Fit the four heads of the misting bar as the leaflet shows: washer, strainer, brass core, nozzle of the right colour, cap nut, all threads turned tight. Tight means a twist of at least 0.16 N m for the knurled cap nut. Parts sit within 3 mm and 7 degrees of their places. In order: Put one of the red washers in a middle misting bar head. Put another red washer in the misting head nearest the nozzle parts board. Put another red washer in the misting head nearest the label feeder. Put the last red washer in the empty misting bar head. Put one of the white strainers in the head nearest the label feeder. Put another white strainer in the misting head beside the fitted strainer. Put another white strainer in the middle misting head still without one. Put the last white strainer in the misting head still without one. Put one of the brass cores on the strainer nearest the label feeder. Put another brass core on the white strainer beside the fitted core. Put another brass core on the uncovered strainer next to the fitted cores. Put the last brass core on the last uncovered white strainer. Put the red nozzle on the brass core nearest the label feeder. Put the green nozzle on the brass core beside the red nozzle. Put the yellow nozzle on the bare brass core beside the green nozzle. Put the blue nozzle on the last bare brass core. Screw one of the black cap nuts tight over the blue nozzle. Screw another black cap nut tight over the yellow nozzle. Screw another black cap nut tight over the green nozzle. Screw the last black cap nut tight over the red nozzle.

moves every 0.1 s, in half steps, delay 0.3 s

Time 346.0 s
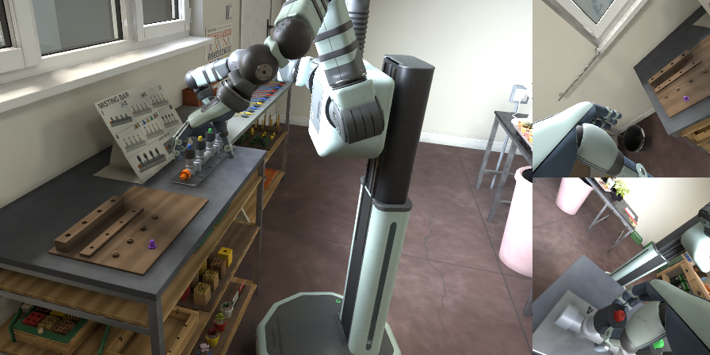C525 R460636652500600500586500449028t513519604i521559606m505558606r492536547e485568619 L474579441500600499600500505080t513510603i518411604m503411605r489410602e528502491

hold
Rt500499500i500501500m500501500
Rt500499500
R504498500500494500500t500496500i500504500m500504500e498490498
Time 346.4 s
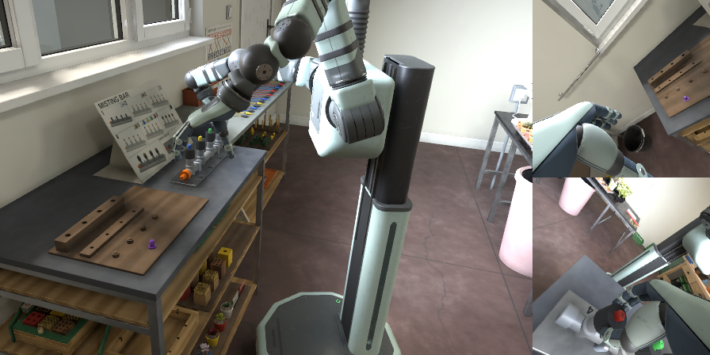C525 R460636652500600500587500451031t513517604i521561606m505560606r492536547e485567619 L474579441500600499600500505080t513510603i518411604m503411605r489410602e528502491

R504498500500484500500t500493500i499508499m501509499r500499503e500480496
R502496498500464500500t500494500i499506499m501509498r500498505
R502496498500440500500t500497500m501504499r500498506
R502498496500414500500r500499505
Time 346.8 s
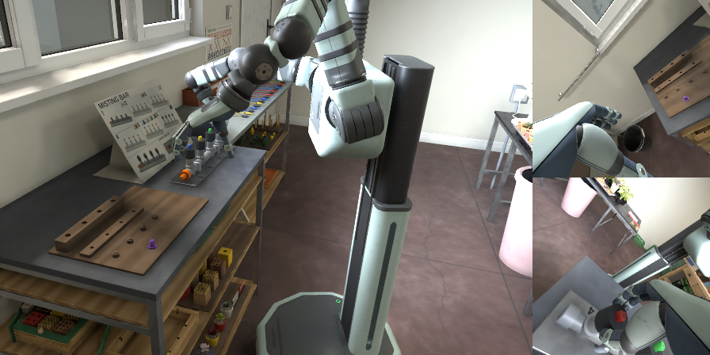C525 R460636652500600500589500454035t513515604i521564606m505563606r492536547e485566619 L474579441500600499600500505080t513510603i518411604m503411605r489410602e529502491

R502498496500396500500i500499500m500498500
R502496498500388500500r500500502
R502496498500388500500m500499500
R502498498500388500500
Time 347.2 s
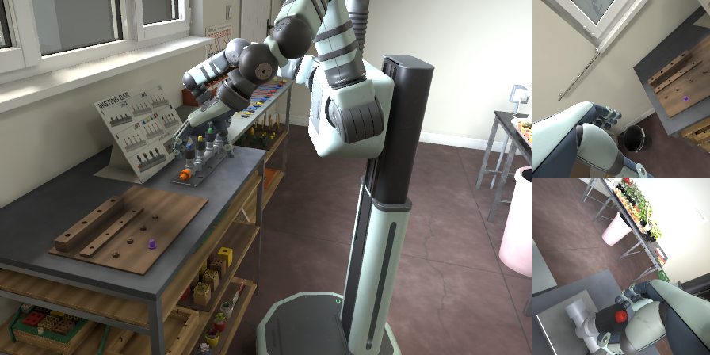C525 R460636652500600500600500506045t513511604i520568605m506569605r492534554e483558612 L474579441500600499600500505080t513510603i518411604m503411605r489410602e529502491

R502500498500388500500
R502498500500388500500
R502498498500388500500
R502500498500388500500
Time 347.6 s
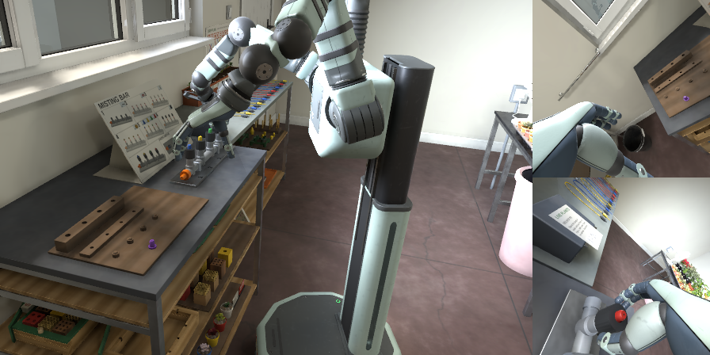C525 R460636652500600500560500580044t513511604i520567605m506568605r492534555e486541605 L475579441500600499600500505080t513510603i518411604m503411605r489410602e529502491

R502500500498388502500
R502498500498396502500e543472561
R502498502500402502500
R502500502500404500500
